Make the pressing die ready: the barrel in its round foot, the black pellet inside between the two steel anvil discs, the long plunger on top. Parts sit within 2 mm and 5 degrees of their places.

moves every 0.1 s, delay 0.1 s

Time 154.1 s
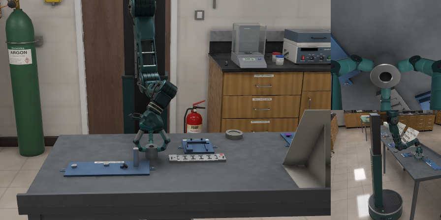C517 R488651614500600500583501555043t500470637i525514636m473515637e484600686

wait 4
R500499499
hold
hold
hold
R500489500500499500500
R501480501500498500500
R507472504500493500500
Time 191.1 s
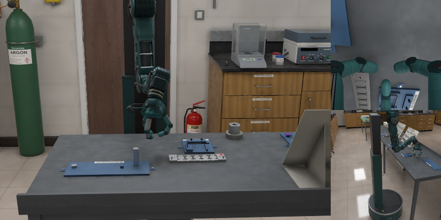C517 R485640619501600500544499590031t500476636i521512636m479512636e479603696

R453502474500512501500
R452502474499513501500
R452502474499513501500
R452502474499513501500
R453502474500513501500
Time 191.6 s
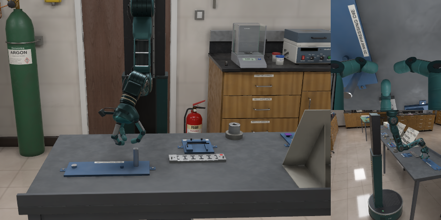C517 R459642605500600500563500577031t500476636i521512636m479512636e474600683

R453502474500513500500
R453502474499512500500
R453502474499512501500
R455502475500513501500
R457502477500513501500
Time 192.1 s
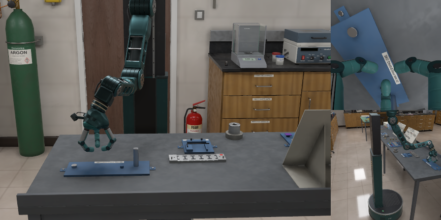C517 R434643592501600501580499560031t500476636i521512636m479512636e464590666

R462503480499513501500
R470503483499513501500
R479504488499512501500
R487504493499512501500
R495504496500510500500
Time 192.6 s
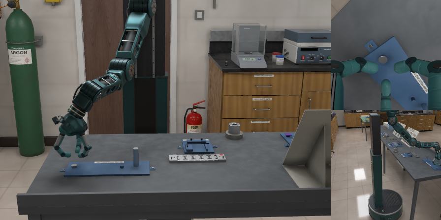C517 R419645584500600500591500540031t500476636i521512636m479512636e456578654

R499503498500505500500
hold
hold
hold
hold
R500506500
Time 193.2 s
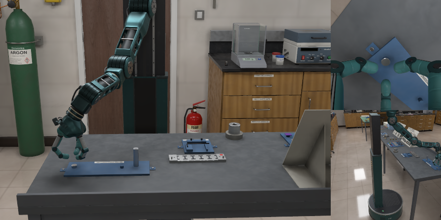C517 R419646584500600500593500536031t500476636i521512636m479512636e456576652

R499513501
R499516501
R499516500
R500513500
R500508500
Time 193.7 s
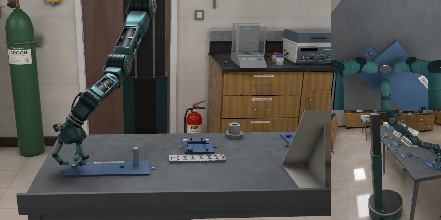C517 R419653584500600500593500536031t500476636i521512636m479512636e455573650

hold
R500500499
hold
hold
hold
hold
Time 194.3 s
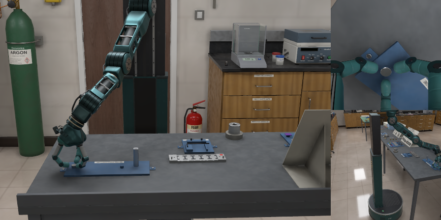C517 R419654584500600500593500536031t500476636i521512636m479512636e454572649

Rt500506500i496498500m504498500
hold
Ri496498500
Rt500503500i496498500m504498500
Rt500503500i496498500m504498500
Rt500503500i496498500m504498500
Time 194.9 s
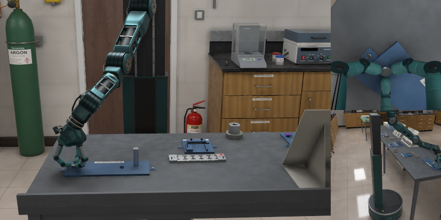C517 R419654584500600500593500536018t500483636i515509636m485509636e454572649

Rt500503500i496498500m504498500
Rt500504500i496498500m504498500
Rt500499500i499500500m501500500
Rt500501498i497498497m503498497
Rt500503497i494497495m506497495
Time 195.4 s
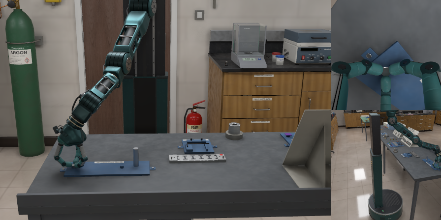C517 R419654584500600500593500536014t500485636i513508637m487508637e454572649

Rt500505497i493496495m507496495
hold
hold
R500491500
R501482501
R509476505500497500500
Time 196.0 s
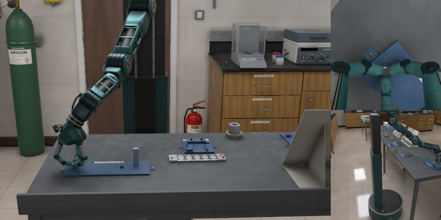C517 R419652584500600500593500536014t500485636i513508636m486508636e455573650

R519475510500494500500
R532480518500491500500
R542486523500489500500
R548492526501487500500
R549496526501487500500
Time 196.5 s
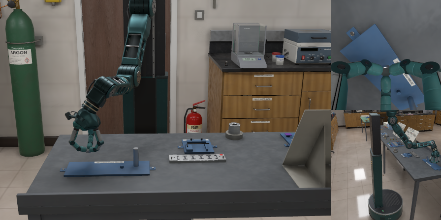C517 R436641593500600499586501552014t500485636i513508636m487508636e466591667

R550498526501487499500
R549498526501487499500
R549498526501487500500
R549498526501488500500
R549497527501487499500
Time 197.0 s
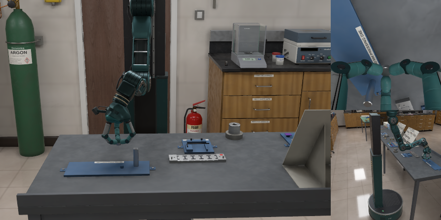C517 R460640605499600500573501569014t500485636i513508636m487508636e474598680

R549497526500487499500
R549498526500487499500
R548498526501488499500
R548498526501488499500
R549497525500487500500
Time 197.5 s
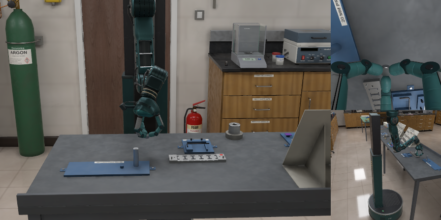C517 R486638619500600500555500583014t500485636i513508636m487508636e480603694

R549497525500487500500
R549497526501487499500
R549498526501488499500
R549498526501488499500
R549497525501487499500
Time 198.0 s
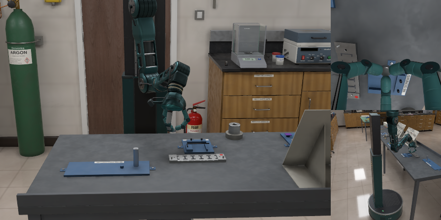C517 R514637634499600500532501595014t500485636i513508636m487508636e485604701

R549497525501487499500
R549497525500487499500
R549497526500487499500
R549497526501488500500
R549497526501488500500
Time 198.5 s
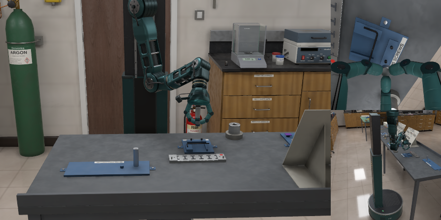C517 R538635646500600499511501599014t500485636i513508636m487508636e490603701

R549497526501487499500
R548497526500487499500
R547497525500487499500
R545498524500487499500
R540499521501488499500
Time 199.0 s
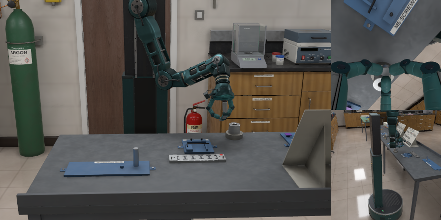C517 R564634660500600499487501599014t500485636i513508636m487508636e503600701

R532500517501488499500
R523502512500487499500
R514504508500488499500
R506504504500492500500
R501502501
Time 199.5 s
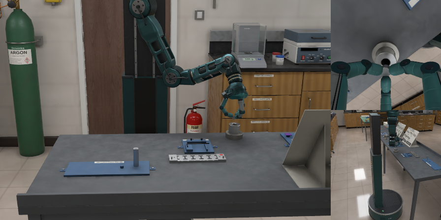C517 R577635667500600500466500594014t500485636i513508636m487508636e511597702

R500501500
hold
hold
R499506500
R499511500
R499512500
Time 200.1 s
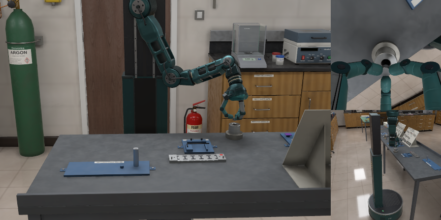C517 R577637667500600500465500594014t500485636i513508636m487508636e511597702

R500510500
R500509500
R501506500
R500505500
R500505500
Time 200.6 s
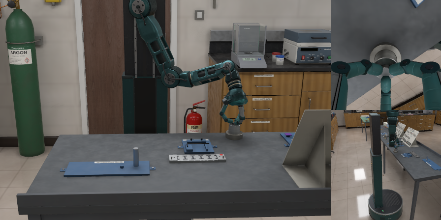C517 R577642667500600500465500594014t500485636i513508636m487508636e510597703

hold
R500501500
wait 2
Rt500503498i497498498m503498498
Rt500501500i499500500m501500500
Rt500499500i501500500m499500500
Rt500498500i502501500m498501500
